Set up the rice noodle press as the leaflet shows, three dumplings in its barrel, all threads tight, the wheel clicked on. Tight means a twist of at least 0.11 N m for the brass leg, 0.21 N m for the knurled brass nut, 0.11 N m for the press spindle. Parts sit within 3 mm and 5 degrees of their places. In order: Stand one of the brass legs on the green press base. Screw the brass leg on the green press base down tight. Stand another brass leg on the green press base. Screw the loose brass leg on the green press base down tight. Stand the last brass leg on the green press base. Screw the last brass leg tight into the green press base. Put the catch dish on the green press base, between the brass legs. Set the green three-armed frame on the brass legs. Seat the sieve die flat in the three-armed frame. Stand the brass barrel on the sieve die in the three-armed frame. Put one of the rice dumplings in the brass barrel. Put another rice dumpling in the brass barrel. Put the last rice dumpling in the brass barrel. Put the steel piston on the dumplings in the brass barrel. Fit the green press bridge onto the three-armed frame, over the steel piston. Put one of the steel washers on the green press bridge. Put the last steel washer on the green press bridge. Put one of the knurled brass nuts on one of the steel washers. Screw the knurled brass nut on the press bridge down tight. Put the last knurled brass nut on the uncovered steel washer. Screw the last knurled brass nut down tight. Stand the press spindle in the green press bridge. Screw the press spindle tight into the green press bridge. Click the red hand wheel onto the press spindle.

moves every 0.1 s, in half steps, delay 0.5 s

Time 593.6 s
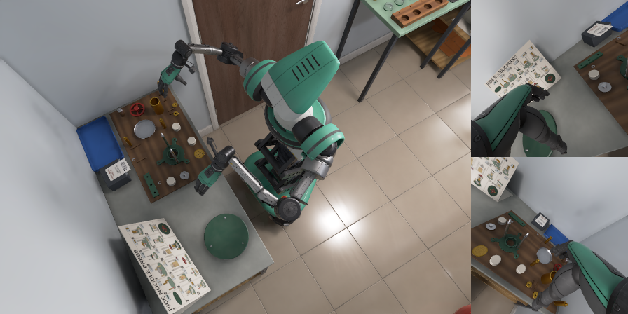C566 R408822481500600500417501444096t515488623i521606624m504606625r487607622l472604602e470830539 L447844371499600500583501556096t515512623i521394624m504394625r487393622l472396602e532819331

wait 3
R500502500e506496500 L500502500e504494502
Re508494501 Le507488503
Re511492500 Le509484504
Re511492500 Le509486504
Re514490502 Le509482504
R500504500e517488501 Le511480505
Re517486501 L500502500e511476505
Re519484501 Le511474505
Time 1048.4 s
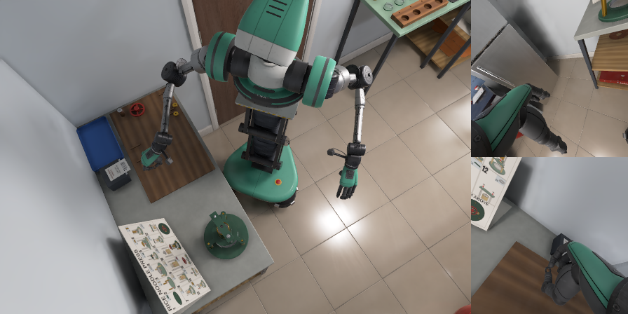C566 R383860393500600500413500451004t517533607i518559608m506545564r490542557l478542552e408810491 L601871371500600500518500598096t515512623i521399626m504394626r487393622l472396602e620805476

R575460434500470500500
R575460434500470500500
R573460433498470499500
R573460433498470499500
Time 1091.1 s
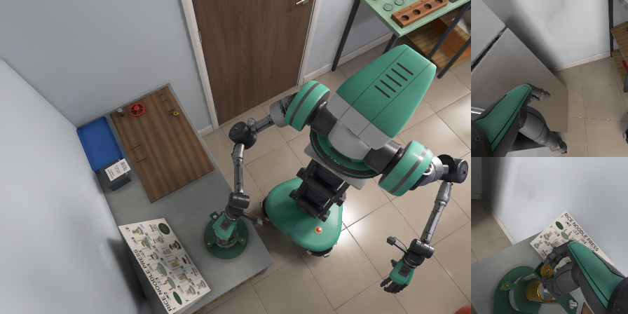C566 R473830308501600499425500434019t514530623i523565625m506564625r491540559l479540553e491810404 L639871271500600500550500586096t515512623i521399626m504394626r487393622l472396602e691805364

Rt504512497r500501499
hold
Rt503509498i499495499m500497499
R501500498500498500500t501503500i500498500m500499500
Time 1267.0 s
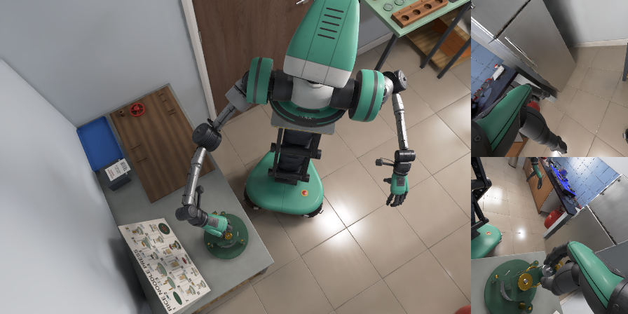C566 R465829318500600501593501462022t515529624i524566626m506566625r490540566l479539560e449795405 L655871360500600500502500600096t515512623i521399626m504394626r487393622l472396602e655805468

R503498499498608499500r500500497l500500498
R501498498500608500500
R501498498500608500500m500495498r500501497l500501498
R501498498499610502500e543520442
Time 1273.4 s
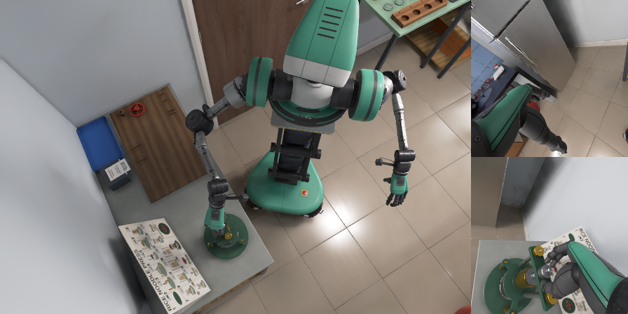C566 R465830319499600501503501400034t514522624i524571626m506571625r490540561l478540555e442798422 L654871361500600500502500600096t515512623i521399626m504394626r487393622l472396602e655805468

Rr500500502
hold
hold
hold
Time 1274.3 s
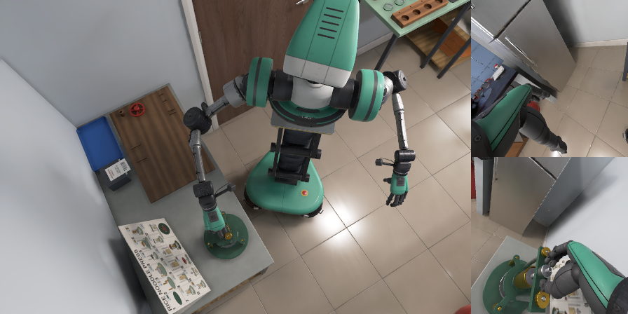C566 R465829318500600499532499405034t515523624i524571626m507571625r490540566l479539559e441797422 L655871360500600500502500600096t515512623i521399626m504394626r487393622l472396602e655805468

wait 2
R500500500
Rt500502500i500497500m500497500
R500502500t500504500i500494500m500495500
R502502501m500495500
R502504501t500504500i500494500m500494500
R502504501t500503501i500494500m500494500
R502502501502502501500t500500501i500499500m500494500
Rt501510498i499494498m499495498r500500499
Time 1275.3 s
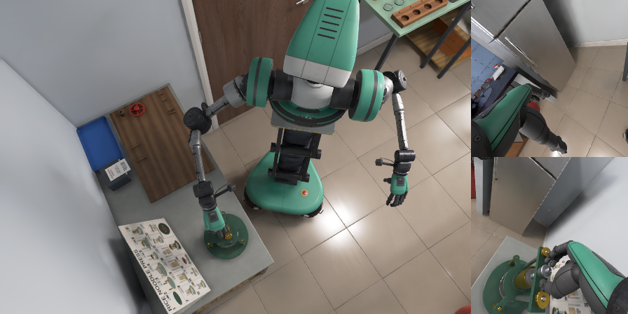C566 R465829318500600499532499405031t515524624i524570626m507570626r490540566l479539559e441797422 L655871361500600500502500600096t515512623i521399626m504394626r487393622l472396602e655805468

R499502502500504500500t502522492i498489496m499491495r500500497l500500497
Rt503531487i498485494m499487492
R499500502500504500500t503526490i498487496m500488495r500500497
Rt502519493i498490496m500491496r500500497l501501498
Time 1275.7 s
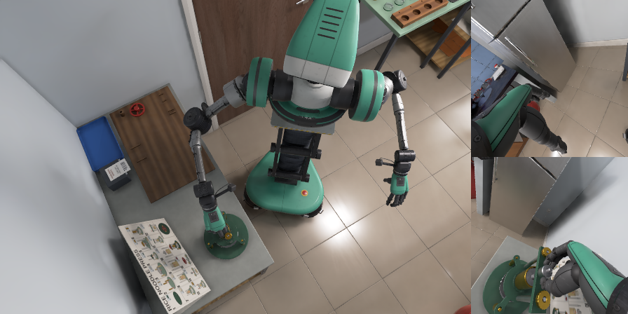C566 R466830318500600499531499405023t515526625i524564626m507564626r490540566l479539559e441797422 L655871360500600500502500600096t515512623i521399626m504394626r487393622l472396602e655805468

R500498500500504500500t502519494l501501498
R500500500500506500500i498489497r500500497l501501498
R500498500500510500500t503519494i498490497r500500497l500500498
R500498500500516500500t503521493i498489497m500490496l500500498
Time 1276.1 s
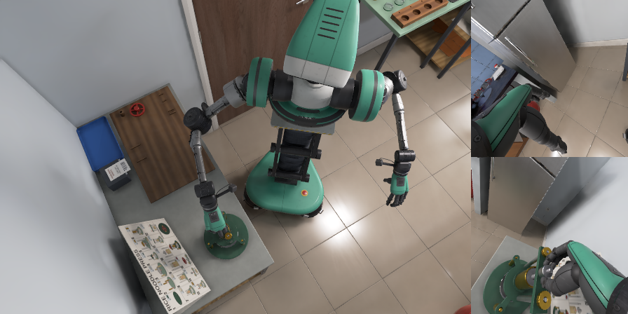C566 R466830318500600500529500404019t515529624i524563625m506563625r490540563l479539557e441797422 L655871361500600500502500600096t515512623i521399626m504394626r487393622l472396602e655805467

R500500500500520500500t504520494i498490497r500501497l500500498
R500498500500522500500t505523492i498489496m499489495l500501498
R500498500500522500500t506526491i498487496m499487495
R500500500500520500500t507528489i497486495m499486494r499501499
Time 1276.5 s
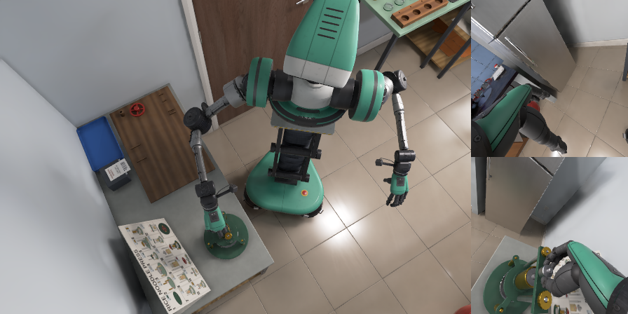C566 R466830318500600500525500403020t514528624i524563625m506564625r490540560l479540554e441798423 L655871360500600500502500600096t515512623i521399626m504394626r487393622l472396602e655805468

R500498500500520500500t508528489l500501499
R500498500502520501500t509528489r500502499
R500498500502514501500
hold
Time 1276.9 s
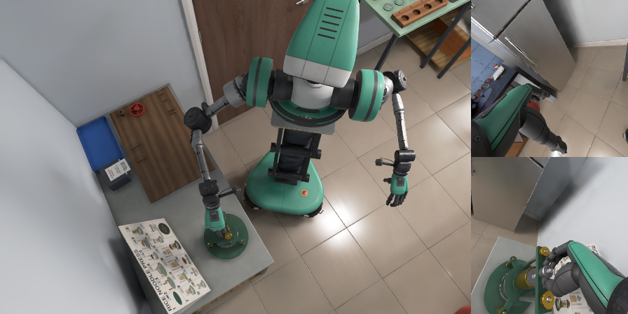C566 R466830318500600500511500401020t512529624i524563625m506564625r490541557l479541552e441798423 L655871361500600500502500600096t515512623i521399626m504394626r487393622l472396602e655805468

hold
R498498499500500500500t511528489
hold
R500498500500508500500
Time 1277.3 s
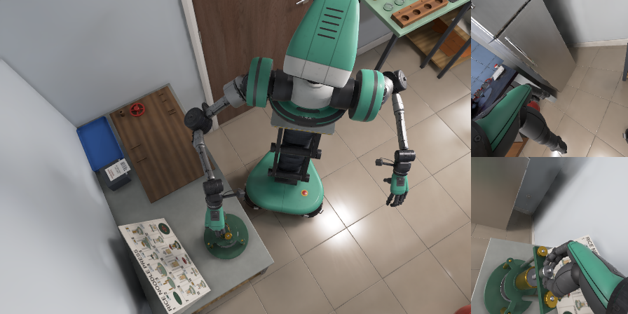C566 R466830318500600500496500400019t511529623i524562625m506564625r490542556l478542551e442799422 L655871360500600500502500600096t515512623i521399626m504394626r487393622l472396602e655805468

R500498500500516500500
R500498500500518500500
R500498500500518500500
R500498500500520500500t511529488i497486495
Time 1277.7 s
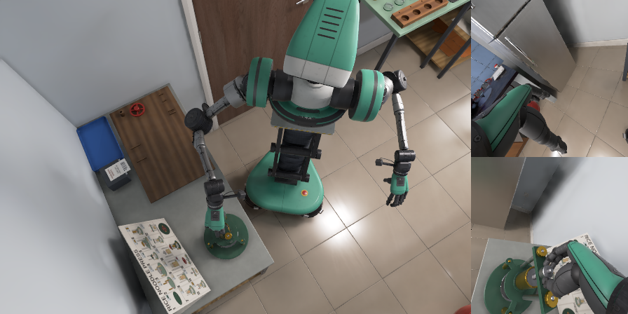C566 R466830318500600500496500400019t512529624i524563625m506564625r490543556l478542551e442799422 L655871361500600500502500600096t515512623i521399626m504394626r487393622l472396602e655805468

R500498500499520502500
R500498500499520502500
R500498500500520500500t513529489
R500500500502520501500
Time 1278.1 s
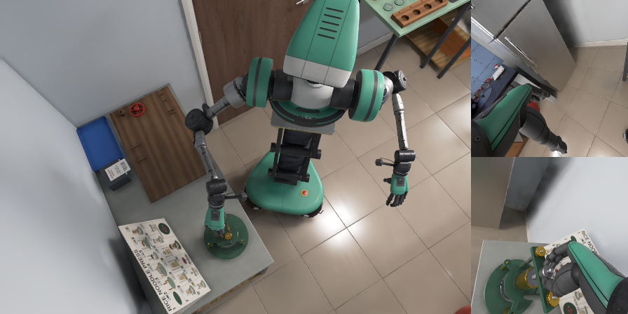C566 R466830318500600500484500401019t512529624i524563625m506563625r490543556l478542551e443800422 L655871360500600500502500600096t515512623i521399626m504394626r487393622l472396602e655805467

R497498501502520501500t516529488m499485494
R500498500500514500500
hold
Ri497484494m500489495
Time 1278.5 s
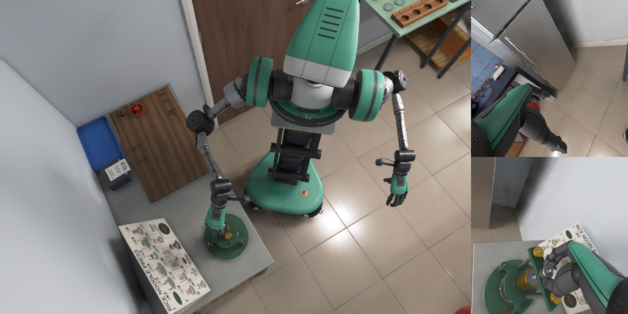C566 R466830318500600499470499404019t510529623i524562625m506564625r490543556l478542551e444801421 L655871361500600500502500600096t515512623i521399626m504394626r487393622l472396602e655805468

hold
hold
hold
R504500500501482498500
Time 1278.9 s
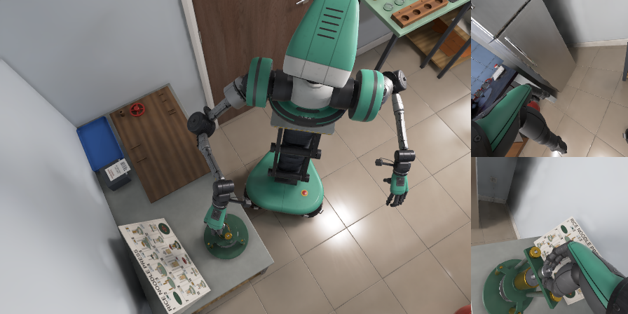C566 R465830319500600499462499408019t512529624i524564625m506561624r490543556l478542551e445802420 L654871361500600500502500600096t515512623i521399626m504394626r487393622l472396602e655805467

R504500500501464498500t512523492i498487496m500492497
R504498500500472500500t503508498i499495499m500497499
R507500499500486500500t497499500i500499500m500501500
Rt497499500i500501500m500502500
R507500499501494498500t498498500m500503500
R504500500500488500500i500502500m500502500e492492503
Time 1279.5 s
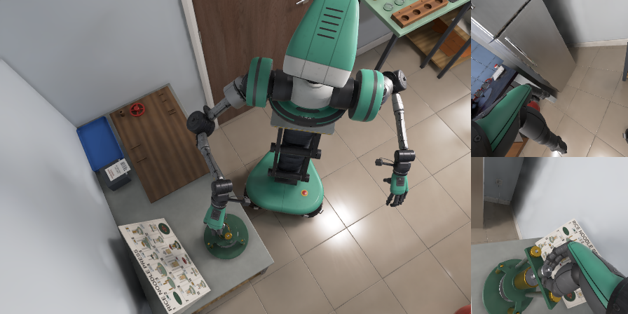C566 R465830319500600500474500403019t515529624i524565625m506561624r490543556l478542551e443800421 L654871361500600500502500600096t515512623i521399626m504394626r487393622l472396602e655805467

R502498501500486500500t503501500i500496499r500497510l501497509
R499498502t503501500i500494499
Ri500494500m501501501
R500500500500502500500t501506499i499498499m500498499
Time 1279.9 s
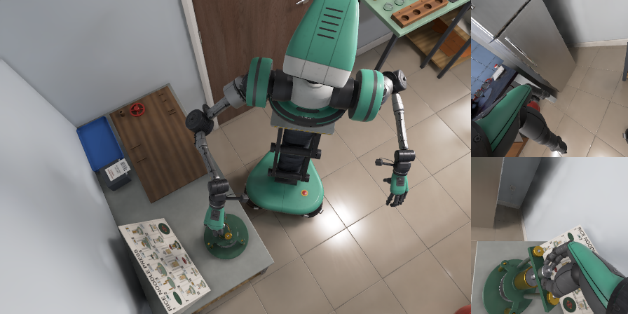C566 R466830318500600500481500402024t512526624i524566626m506564625r490543556l478542551e443800422 L655871360500600500502500600096t515512623i521399626m504394626r487393622l472396602e655805468

Rt502517496i498493498m500493498r500501498l500500498
R501502503500504500500t502519495i498493497m500492497r500500497
R499500502500504500500t502515496m500494498l501500497
Rt502517495i499491497m500492497r500500497l501501497
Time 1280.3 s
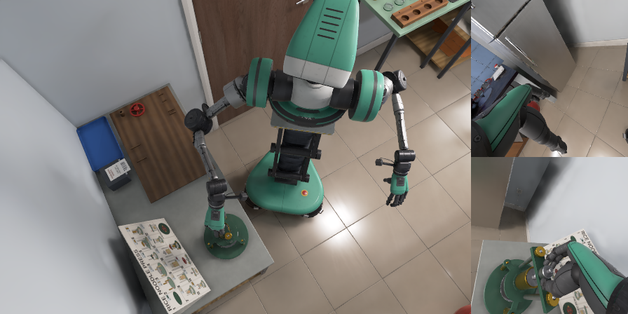C566 R466830318500600500487500401024t514526624i524564626m506566625r490540565l479539559e442799422 L655871361500600500502500600096t515512623i521399626m504394626r487393622l472396602e655805468

R500500500500504500500t502519494i498489496m499490496r500500497
R500500500500512500500t502520494l500500498
R500500500500518500500t503521493i498488496m500489496r500500497l500500498
R498500499500520500500t504522493m500489496l500500498
